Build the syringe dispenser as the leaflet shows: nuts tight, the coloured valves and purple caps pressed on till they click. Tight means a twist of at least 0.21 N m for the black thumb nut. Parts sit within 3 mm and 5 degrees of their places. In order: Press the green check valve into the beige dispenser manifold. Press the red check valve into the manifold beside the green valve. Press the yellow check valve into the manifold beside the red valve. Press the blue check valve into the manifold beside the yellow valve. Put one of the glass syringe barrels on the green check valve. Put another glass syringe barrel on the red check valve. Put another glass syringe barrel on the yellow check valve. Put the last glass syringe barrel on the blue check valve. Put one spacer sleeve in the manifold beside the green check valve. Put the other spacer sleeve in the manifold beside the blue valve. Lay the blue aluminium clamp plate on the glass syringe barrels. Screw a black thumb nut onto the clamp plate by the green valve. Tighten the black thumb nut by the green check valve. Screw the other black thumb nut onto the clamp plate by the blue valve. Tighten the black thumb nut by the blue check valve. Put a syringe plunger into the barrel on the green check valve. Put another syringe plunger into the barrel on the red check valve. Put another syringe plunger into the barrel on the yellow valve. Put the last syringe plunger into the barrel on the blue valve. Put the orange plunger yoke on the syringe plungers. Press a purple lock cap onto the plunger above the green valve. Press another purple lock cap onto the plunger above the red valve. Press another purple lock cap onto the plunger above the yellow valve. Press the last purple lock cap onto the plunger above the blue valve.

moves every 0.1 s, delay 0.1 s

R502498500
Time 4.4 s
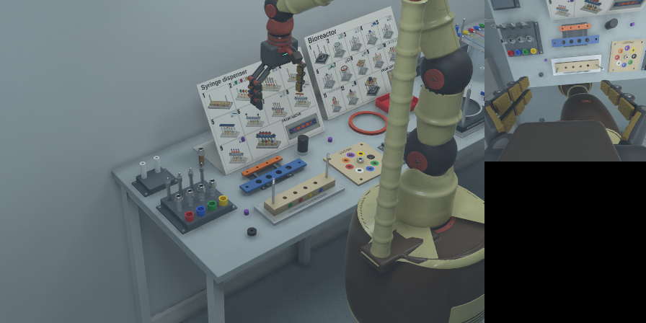C537 R521777694500600500583500555132e593662633

R502501499
R502508499e497510502
R502517499e497519502
R502523500e497524503
R501522500e497523503
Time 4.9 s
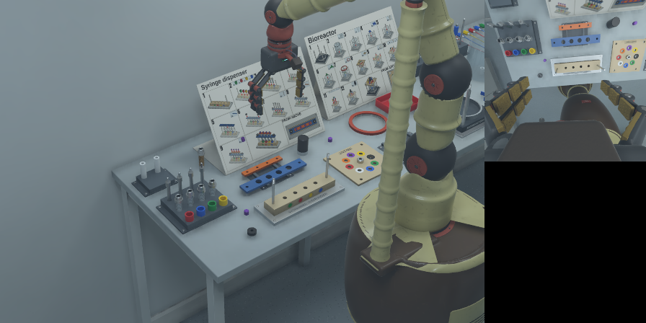C537 R521784694500600500583500555132e593667633

R501519500e498522502
R502513499e499519501
hold
hold
R501497500
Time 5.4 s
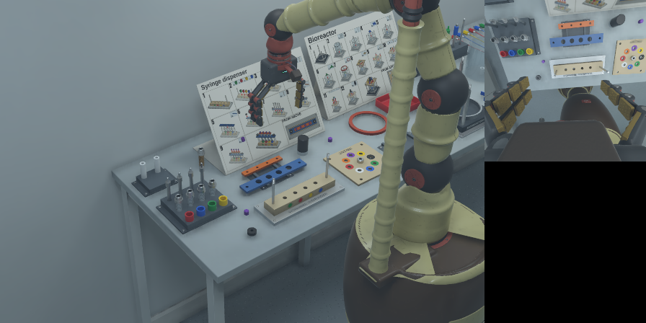C537 R521790694500600500583500555132e593675633

hold
hold
B501503500
B503513500
B507528500
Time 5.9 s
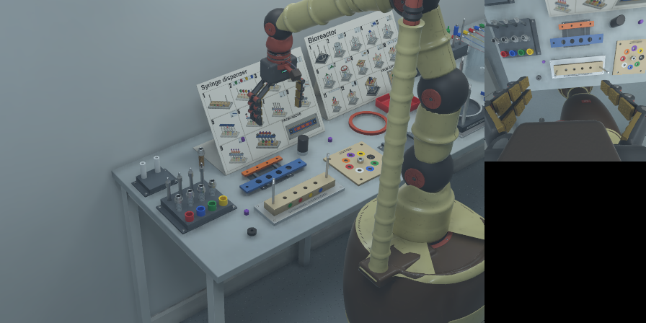C537 R520790693499600500583501555132e591674632

B510541500
B511547500
B511543500
B508532500
hold
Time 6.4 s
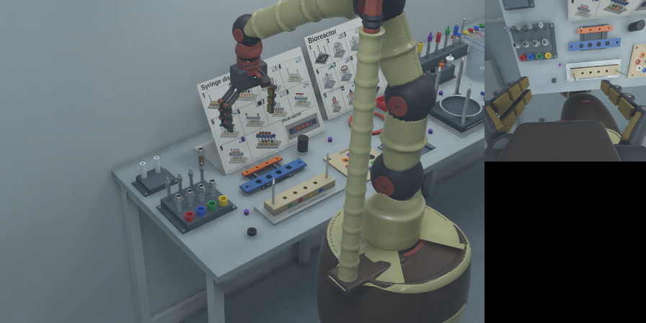C537 R498790685501600500583499555132e572674625

hold
hold
hold
hold
hold
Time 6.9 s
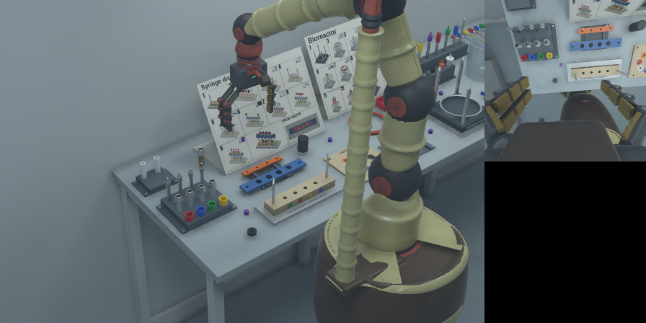C537 R500790686500600500583500555132e571674625

hold
hold
hold
hold
R501499500
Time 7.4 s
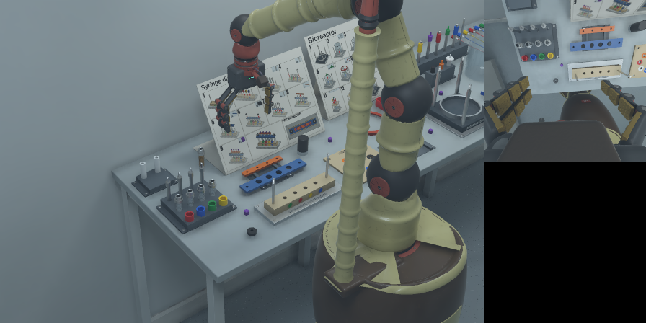C537 R499790686500600500583500555132e571674625

R497503498500497500460
R491511496500491500460
R487518494500486500460
R485521494500482500500
R486520494500481501460
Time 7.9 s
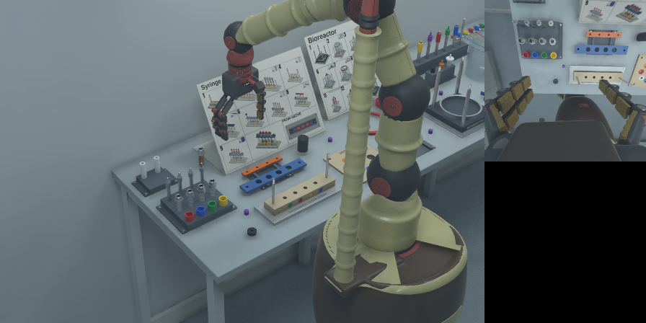C537 R494797684501600500572500569120e566676628

R488518495500480501460
R490516495500480501460
R490515496500480501460
R491515495500481501460
R491515496500481501460
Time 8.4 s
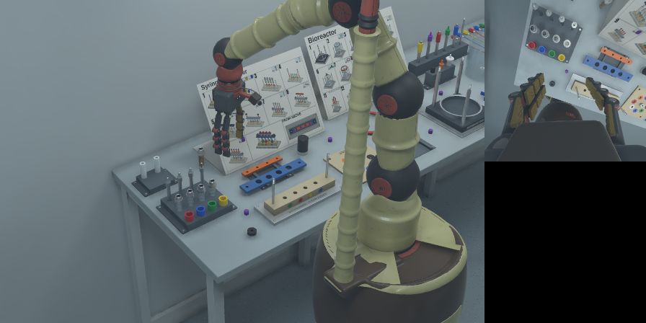C537 R487806682500600500543500590074e559679631

R491515496500480500461
R492515496500480500500
R492515496500480501500
R493515497500481501500
R493515497500481501500
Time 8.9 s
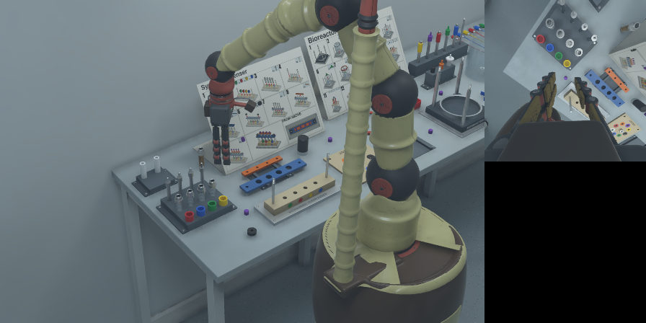C537 R482815680500600500509500600035e552682634

R493515497500480500500
R493517496500480500500
R493517496500480501500
R494518497500480501500
R494519497500480501500
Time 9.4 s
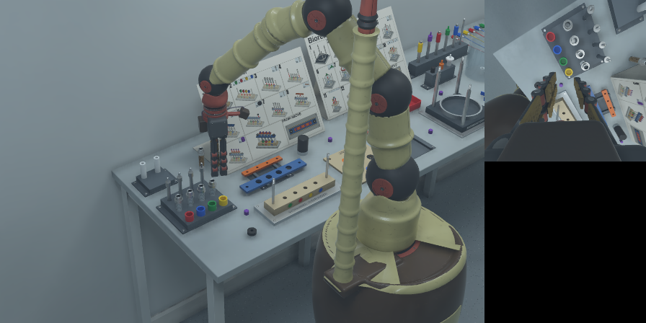C537 R478824678500600500473500596035e545687637

R494521497500481500500
R494524497500481500500
R495529497500482500500
R496535497500486501500
R497534498500491501500
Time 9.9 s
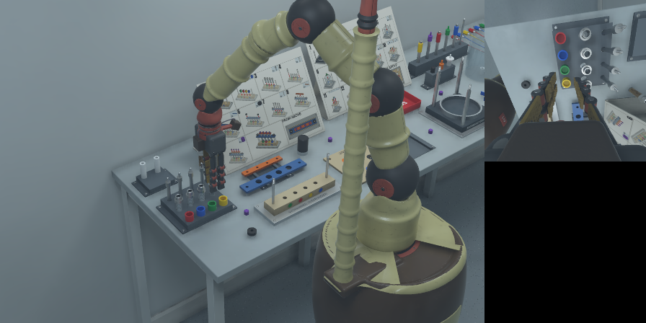C537 R474839677501600500444501583035e536694641

R499528499
R501517499
R502506499
hold
hold
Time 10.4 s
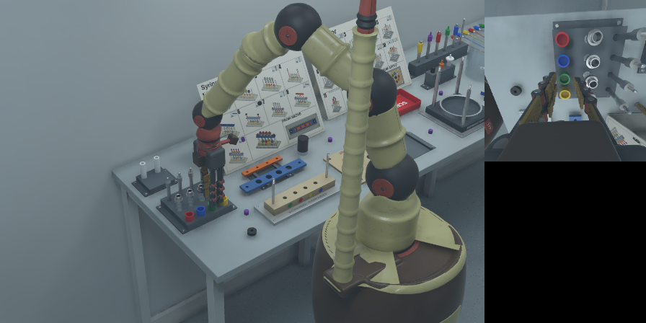C537 R473848677500600500441500581035e532698643

hold
hold
hold
R502497500
hold
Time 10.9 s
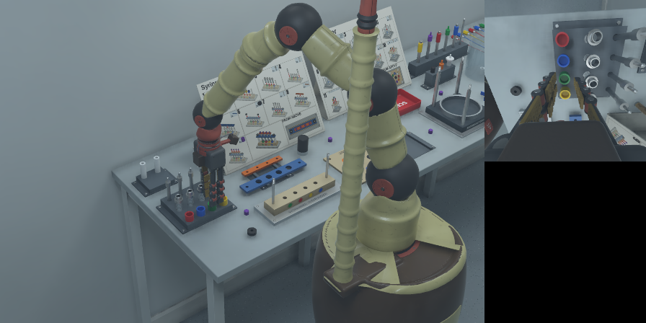C537 R473848677500600500441500581035e532698643

hold
hold
R501507499
R501515498
R502517497
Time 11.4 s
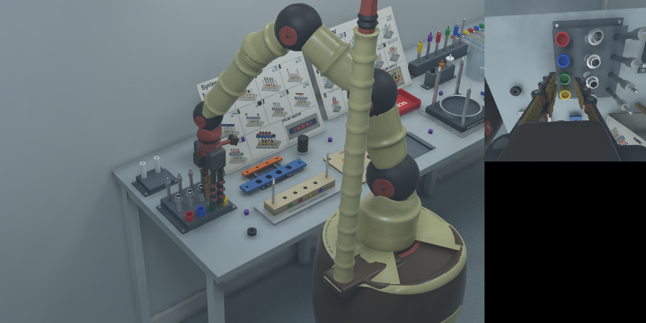C537 R473851677500600500441500581035e530700644

R501512499
hold
hold
R501498500
R501499499500500500465
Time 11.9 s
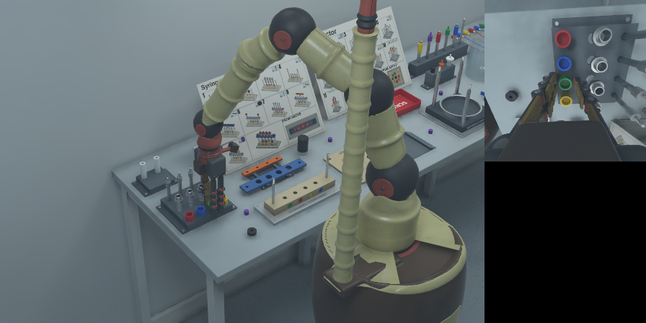C537 R473855676500600500441500581035e529702645

hold
R501498500
hold
hold
hold
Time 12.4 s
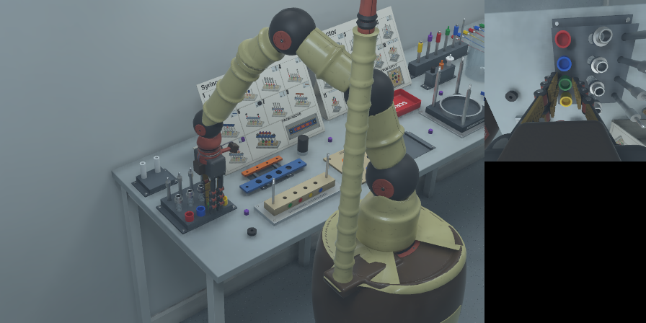C537 R473855676500600500441500581025e528702645

hold
hold
hold
hold
hold
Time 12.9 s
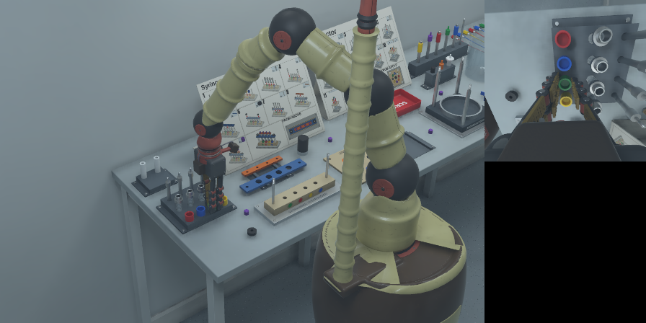C537 R473855676500600500441500581024e528702645

hold
R502487500
R504474500
R511460501
R521455502
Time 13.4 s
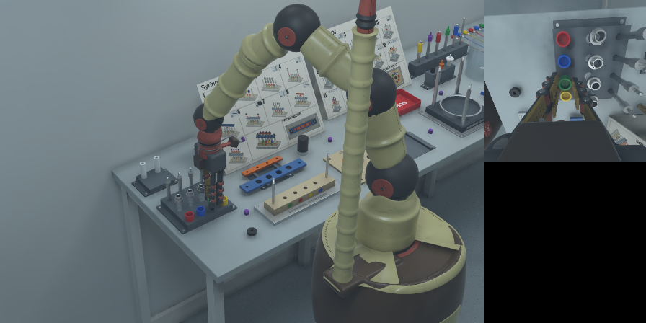C537 R475846677500600500441500581024e534696642

R533455505
R542461507
R549468508
R552474509
R555479509
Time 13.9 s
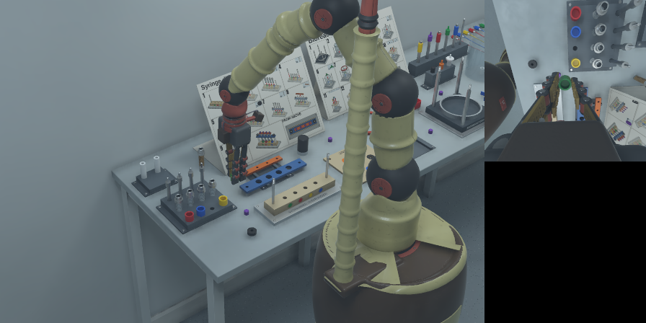C537 R496828680499600500441499581024e555684636

R556483508
R556491508
R554500508
R545517507
R534531505
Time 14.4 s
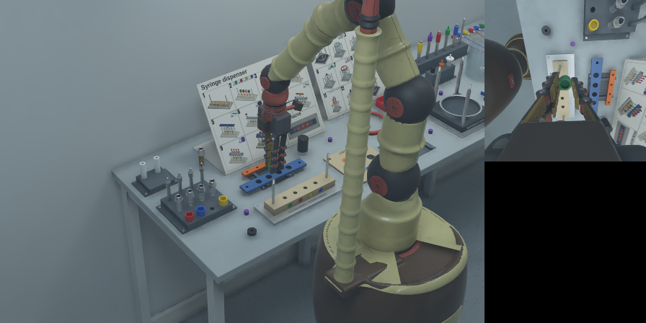C537 R522826684499600500441500581024e569679632

R521543503
R511546500
R505538499
R502526498
R502512499
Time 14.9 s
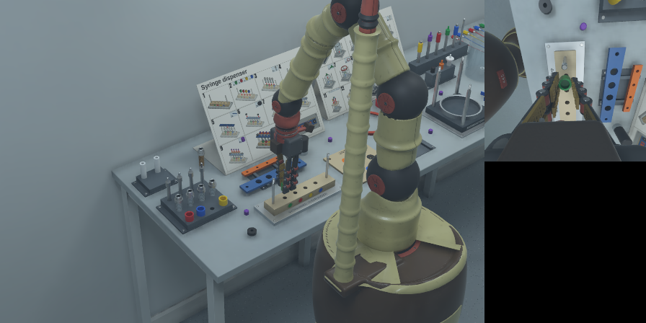C537 R527846685501600500441501581024e561687643

R502504499
hold
hold
R501503502
R501508503
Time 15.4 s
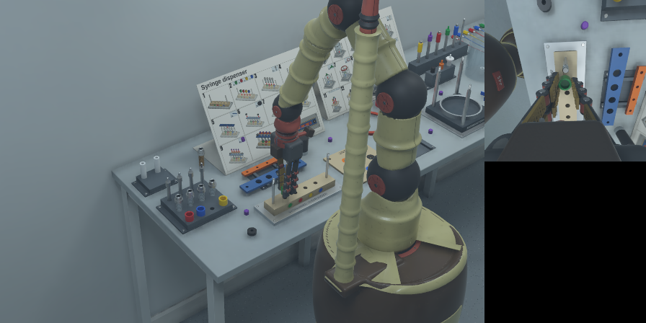C537 R528847685500600500441500581024e561688644

R501511502
R501511500
R502511499
R502511499
hold
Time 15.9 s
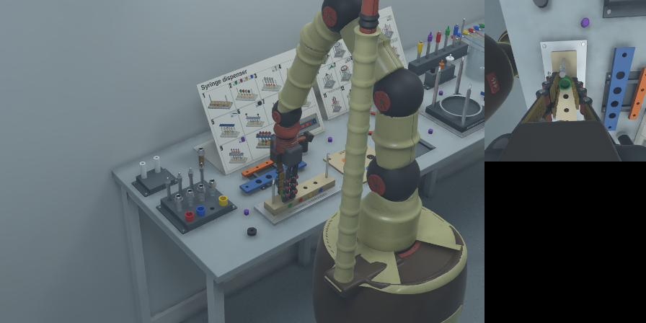C537 R528852685500600500441500581024e558691648

R501509500
hold
hold
R501504500
R501500500
R501497500
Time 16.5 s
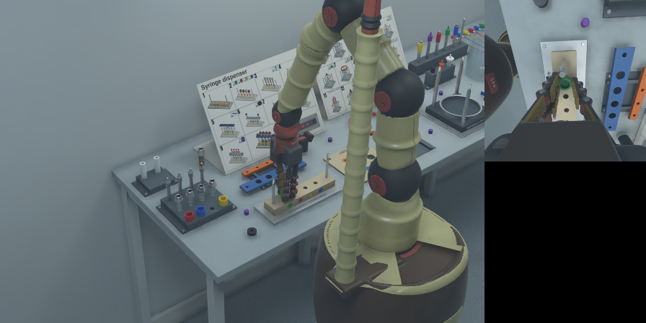C537 R528852686501600500441500581024e558691648

R501496500
hold
hold
R501496500500500501511
hold
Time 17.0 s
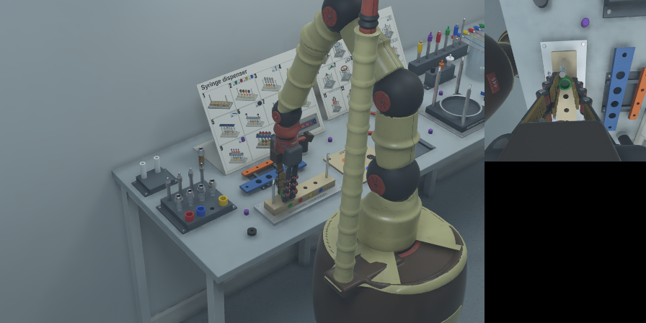C537 R528852686500600500441500581024e558690648

hold
R501496500500500500500
hold
hold
hold
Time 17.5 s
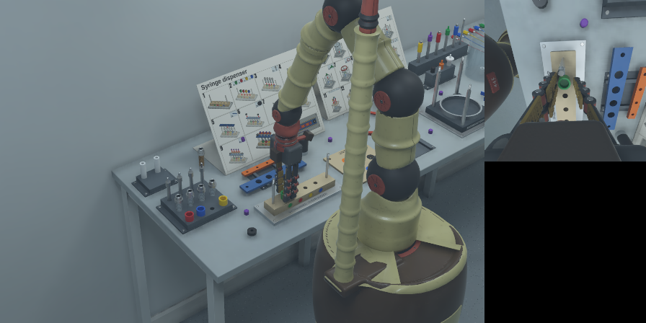C537 R527851686500600500441500581035e558690647

hold
hold
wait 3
R502498499
hold
hold
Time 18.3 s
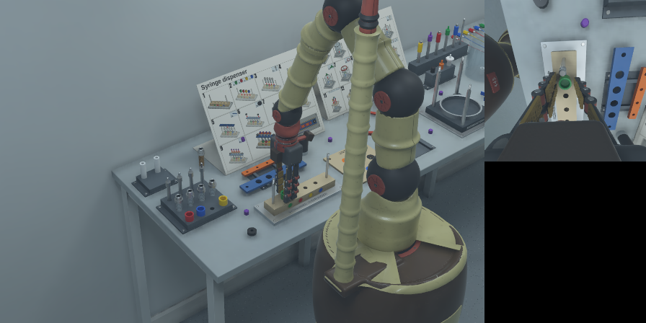C537 R528851685500600500441500581035e559690647

hold
R501488500
R501475500
R501461500
R499453499
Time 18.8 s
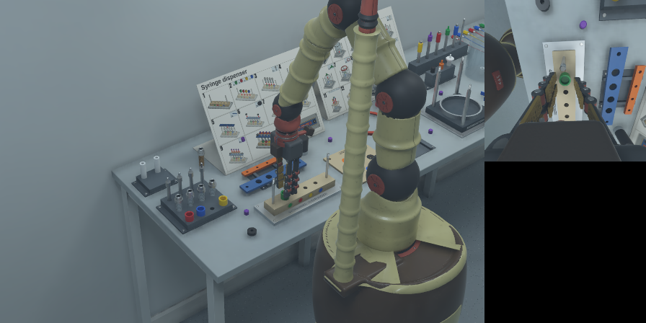C537 R528843685500600500441500581035e563685642

R492451497
R483455495
R471466492
R460477489
R453489485
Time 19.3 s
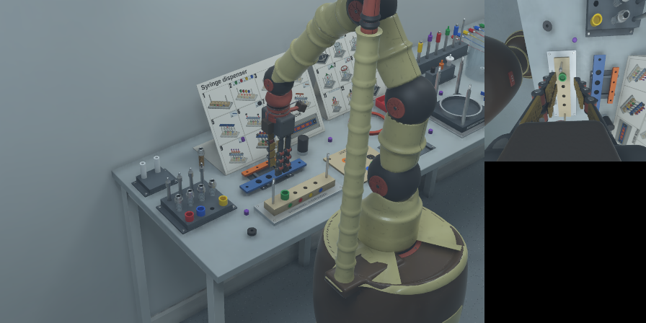C537 R516823682500600501441500581035e568679631

R450496484
R450503484
R450508484
R450511484
R450512484
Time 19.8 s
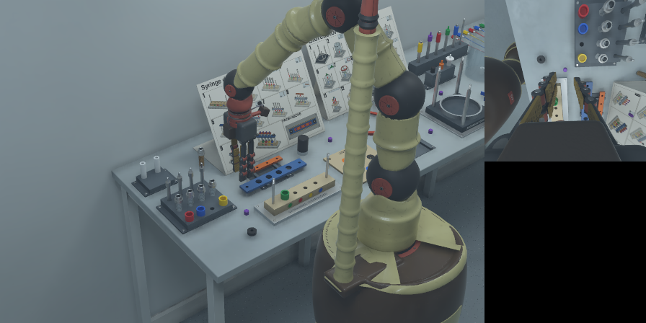C537 R490825674501600500441501581035e553684633

R451513484
R451515484
R453520485
R457526486
R466532489
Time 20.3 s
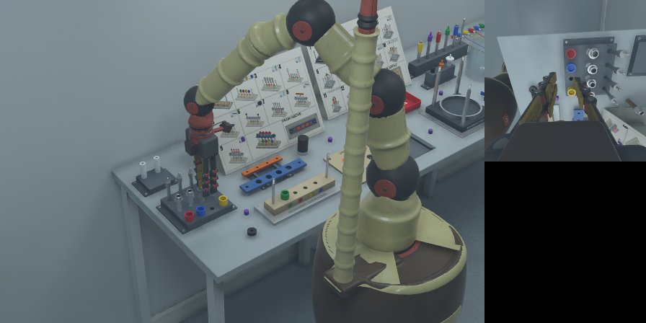C537 R465835667501600500441501581035e534693635

R475534491
R486530495
R495522497
R500512499
hold
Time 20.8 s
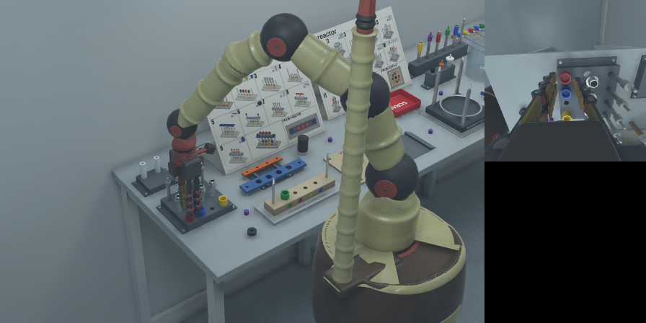C537 R457849664501600500441501581035e523702637

hold
hold
R501506500
R501513500
R501515499
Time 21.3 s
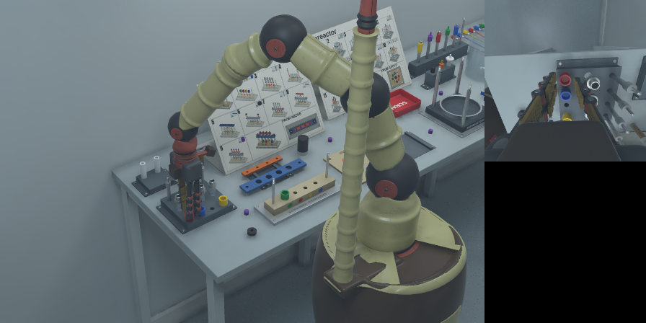C537 R457852664500600500441500581035e522704638

R501510499
R502505499
hold
R502498500
R502498500500500500465
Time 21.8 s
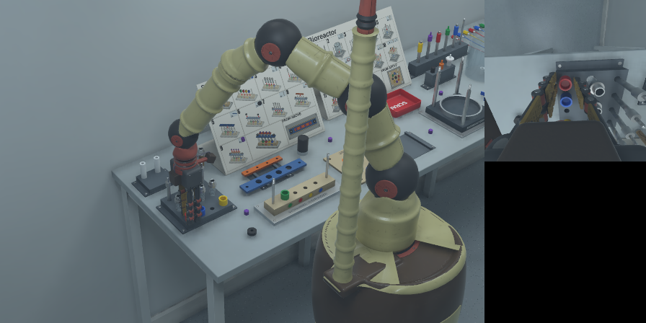C537 R457855664500600500441500581035e520706638

R501498500
hold
hold
hold
hold
hold
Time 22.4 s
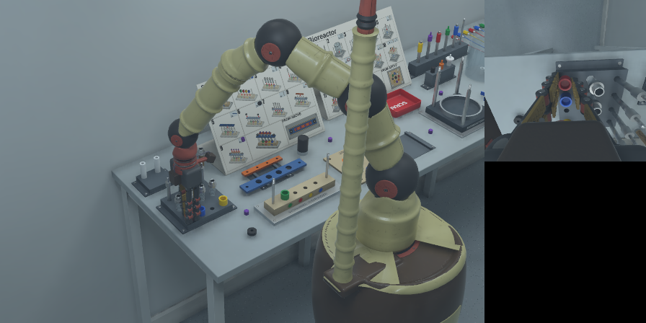C537 R457855664500600500441500581025e520706638

hold
hold
hold
R502487500
R503475500
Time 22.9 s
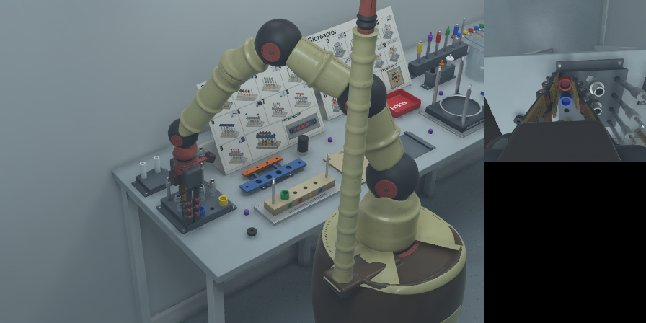C537 R457855664500600500441500581024e520706638

R509461502
R517455505
R529456511
R539463514
R547472516
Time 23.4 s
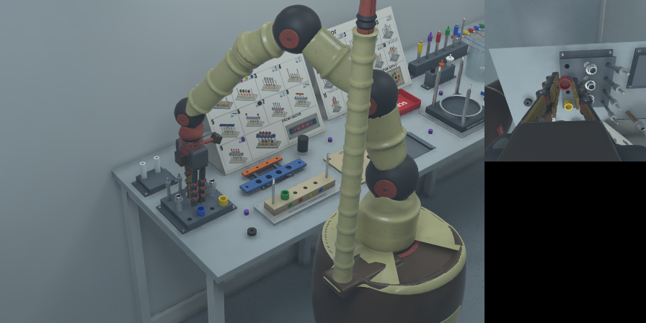C537 R466836667499600500441500581024e537692635

R550479517
R553486518
R554490518
R554492519
R554493519
